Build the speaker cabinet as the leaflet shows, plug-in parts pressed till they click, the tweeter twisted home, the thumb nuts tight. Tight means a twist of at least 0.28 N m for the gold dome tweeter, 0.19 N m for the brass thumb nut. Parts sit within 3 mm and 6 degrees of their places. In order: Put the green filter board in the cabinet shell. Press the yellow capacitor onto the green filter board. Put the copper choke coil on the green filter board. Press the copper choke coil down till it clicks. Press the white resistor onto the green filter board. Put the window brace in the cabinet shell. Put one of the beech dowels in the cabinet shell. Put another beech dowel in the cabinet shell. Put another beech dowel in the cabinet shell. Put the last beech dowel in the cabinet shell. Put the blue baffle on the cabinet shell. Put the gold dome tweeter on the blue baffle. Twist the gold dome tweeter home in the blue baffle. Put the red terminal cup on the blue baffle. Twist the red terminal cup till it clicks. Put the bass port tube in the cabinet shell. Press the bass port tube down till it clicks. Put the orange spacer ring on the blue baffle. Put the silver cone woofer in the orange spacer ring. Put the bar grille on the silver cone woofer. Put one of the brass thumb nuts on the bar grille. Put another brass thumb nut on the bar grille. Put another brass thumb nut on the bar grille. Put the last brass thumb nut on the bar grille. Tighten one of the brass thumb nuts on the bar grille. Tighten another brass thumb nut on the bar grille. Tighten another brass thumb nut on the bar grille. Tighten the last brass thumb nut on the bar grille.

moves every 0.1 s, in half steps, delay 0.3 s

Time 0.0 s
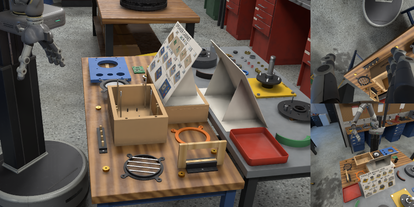C528 R396647593500600500553500585152t500408676i530590678m500590678r470590678e368511661

hold
R507498508500498500500
R517496520499494498500
R536492541499486498500
R556486569499480498500
R570482585497474497500
R573482597496472495500
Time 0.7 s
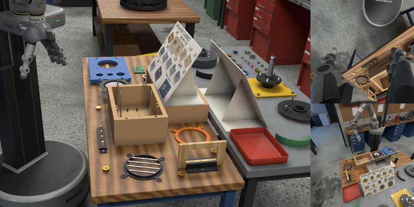C528 R399646596501600500550500587152t500408676i530590678m500590678r470590678e368510662

R574482601498470494500
R572482599501470496500
R571482602501470496500
R569482602501470496500
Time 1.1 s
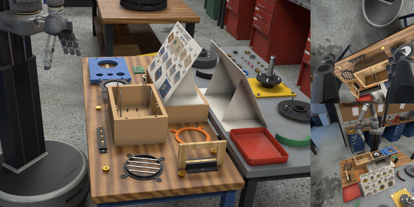C528 R412643613503600498534501594152t500408676i530590678m500590678r470590678e369506673

R567482605503470495500
R564482606502470493500
R562482607502470493500
R560482609503470495500
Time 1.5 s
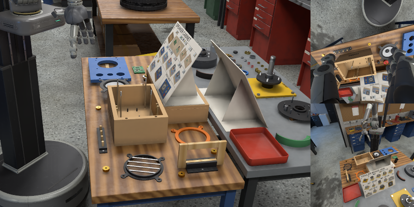C528 R430638638507600498508501600152t500408676i530590678m500590678r470590678e368503684

R558482610503470495500
R556482610503470495500
R553482612503470495500
R551480612504470493500
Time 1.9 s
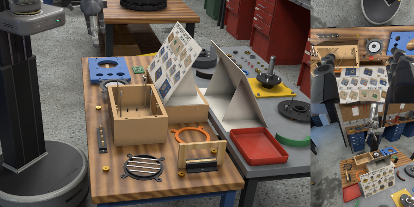C528 R442635660510599501488501599152t500408676i530590678m500590678r470590678e367501692

R551480612504470493500
R547482613503470495500
R545484614503470497500
R543482614505470494500
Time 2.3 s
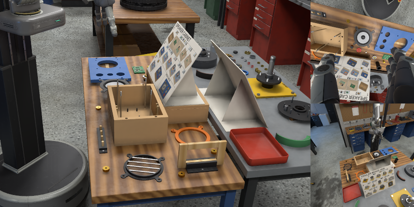C528 R455630688514599505463501593152t500408676i530590678m500590678r470590678e368501696

R536482604505474494500
R527486588505478496500
R520490561503484497500
R512494534503490497500
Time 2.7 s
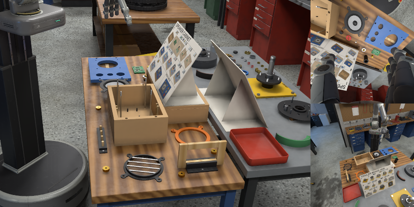C528 R464626711515598509445501583152t500408676i530590678m500590678r470590678e372502697

R505496517
R502498508502498499500
R501500504
hold
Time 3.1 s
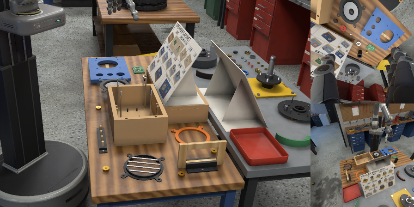C528 R468624725516598513434500576152t500408676i530590678m500590678r470590678e376503697

R500500500
hold
hold
R501502502t500501500i500499500m500499500r500499500
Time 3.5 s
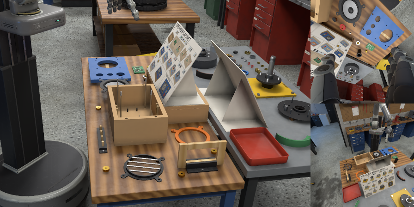C528 R469624727516598514434500575152t500408676i530590678m500590678r470590678e377503697

R502514508498502501500t500509500i500491500m500491500r500491500
R507532517499506502500t500512500i500488500m500488500r500488500
R514560531499510504500t500511499i500489499m500489499r500489499
R518584547497514505500t500508499i500490499m500490499r500490499
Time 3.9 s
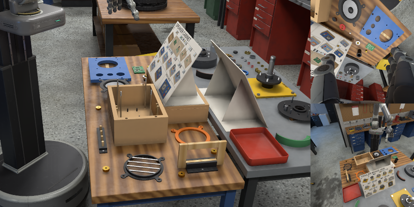C528 R469624727516598514434500575152t500408676i530589678m500589678r470589678e377503697

R521598556495518506500t500507500i500489500m500489500r500489500
R523606562495520506500t500507500i500488500m500488500r500488500
R523608562497520505500t500507500i500489500m500489500r500489500
R522608560497518505500t500507500i500495500m500495500r500495500
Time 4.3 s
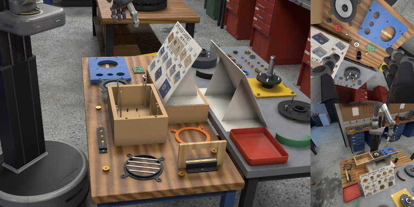C528 R472639735513599511441499581129t500421676i530574678m500574678r470574678e390507695

R522608560497518505500t500508499i500496500m500496500r500496500
R523608562497520505500t500506500i500499500m500499500r500499500
R525608561498520507500t500507501i500493500m500493500r500493500
R524608560498518507500t500501500i500499500m500499500r500499500
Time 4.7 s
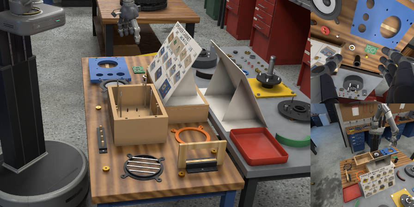C528 R476661746509599507452498588112t500428676i530563678m500563678r470563678e413520704

R524608560499518504500t500507500i500496500m500496500r500496500
R522604558499518504500t500502499i500502500m500502500r500502500
R520590551499516504500
R517574541501514504500
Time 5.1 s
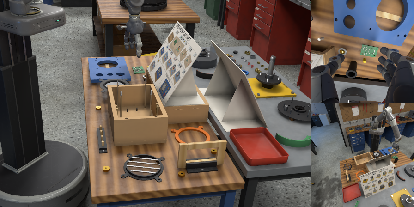C528 R481685760504600503465498594101t500435677i530559678m500559678r470559678e430539718

R512548526502510501500t500499500
R506524513
R504510505499502498500
R503506503
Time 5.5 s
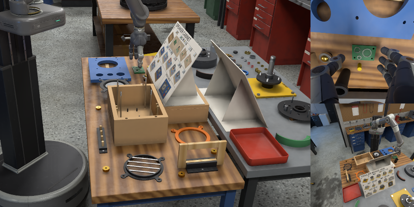C528 R486707772499600502478498598100t500437676i530561678m500561678r470561678e439559729

hold
hold
hold
hold
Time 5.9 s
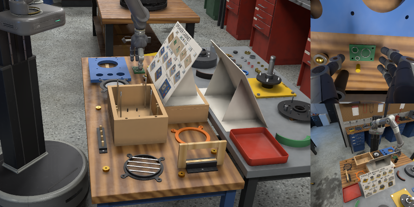C528 R487709773500600502480498598101t500436676i530561678m500561678r470561678e440563731

hold
R498512501
R496522501
R496528501
R498528501
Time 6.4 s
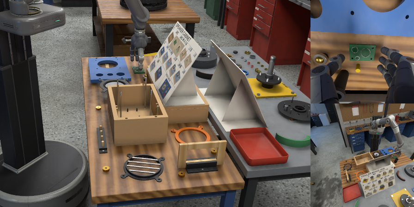C528 R487709773500600502480498598101t500436676i530561678m500561678r470561678e440563731

R498524501
R500516500
R500506500502500499500
hold
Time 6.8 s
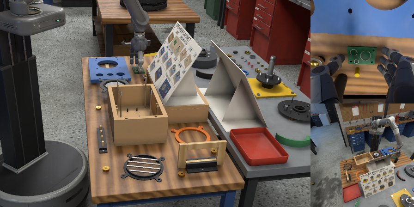C528 R486715773500600502480498598101t500436676i530561678m500561678r470561678e441567732

hold
hold
Rt500509500i500491500m500491500r500491500
Rt500503500i500499500m500499500r500499500
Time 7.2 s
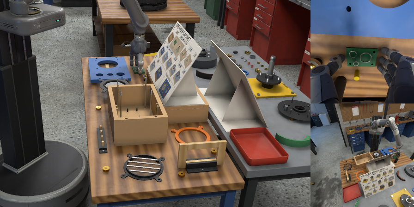C528 R486717774500600503480497598101t500436676i530561678m500561678r470561678e442569732

Rt500506500i500498500m500498500r500498500
Rt500508500i500497500m500497500r500497500
Ri500496500m500496500r500496500
Rt500507500
Rt500507500i500495500m500495500r500495500
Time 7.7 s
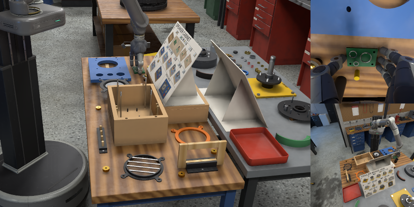C528 R486717774500600503480497598094t500440676i530558678m500558678r470558678e442569732

Rt500504500i500496500m500496500r500497500
R502500506t500504500r500496500
R503500518t500505500i500497500m500497500
R505502532
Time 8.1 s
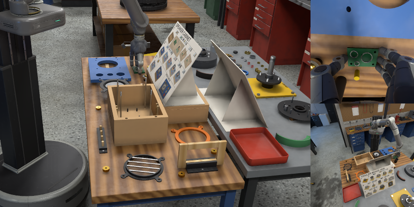C528 R486717774500600503480497598085t500446676i530554678m500554678r470554678e441569732

R509502543i500497500
R508502541
R505502532
R503502518
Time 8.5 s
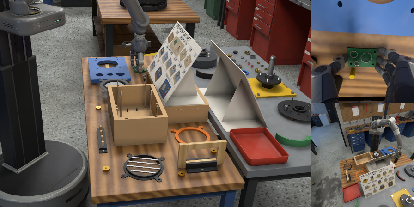C528 R487717779500600503480497598084t500446676i530553678m500553678r470553678e441570734

R502502508500500500500
hold
hold
hold
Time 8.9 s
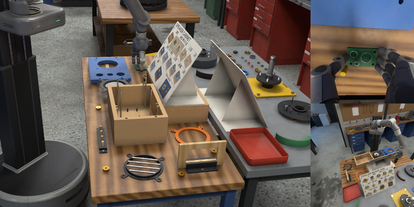C528 R488717785500600503480497598084t500446676i530553678m500553678r470553678e441573738

Rt500503500i500499500m500499500r500499500
Rt500499500i500499500m500499500r500499500
Rt500498500i500502500m500502500r500502500
Rt500497500i500503500m500503500r500503500
Rt500496500i500505500m500505500r500505500
Rt500492500i500508500m500508500r500508500
Rt500490500m500506500
Rt500491500i500504500r500504500
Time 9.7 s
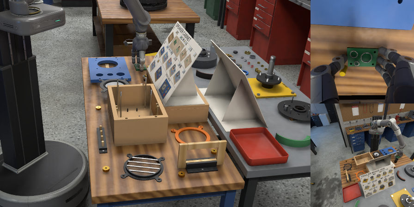C528 R488717785499600503480497598087t500444676i530554678m500554678r470554678e441573738

Rt500493499
hold
R500490500
R500476500t500502500
